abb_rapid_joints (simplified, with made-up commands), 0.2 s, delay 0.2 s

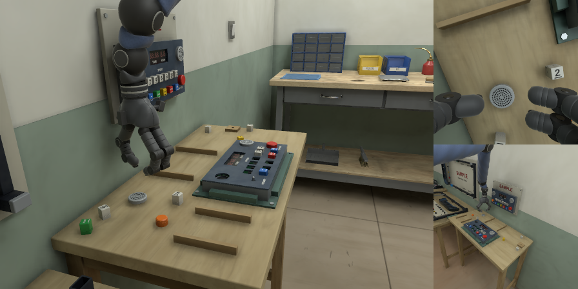R joints -31 116 -20 89 -35 24 19, 517 -886 79, 0 2 -100, 10 100 2, 47, tips 0 -36 159, 15 34 160, -15 34 160. Torso joints 812. Base. Camera 1023 -328 404, -78 -53 -34, -55 83 -2
MoveAbsJ [-31.4,116.2,-20.3,89.0,-35.4,23.6,19.5], v10, fine, tool0;
g_MoveTo 47.0;
Set_thumb [0.0,-35.6,158.6];
Set_index [15.2,33.7,159.9];
Set_middle [-15.2,33.9,159.9];
Set_torso [812.0];
Set_base [0.0,0.0,0.0];

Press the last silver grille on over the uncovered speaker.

MoveAbsJ [-41.7,111.1,-7.1,83.4,-40.1,21.0,15.7], v300, fine, tool0;
g_MoveTo 47.5;
Set_thumb [0.0,-36.4,158.3];
Set_index [15.2,34.3,159.7];
Set_middle [-15.2,34.0,159.8];
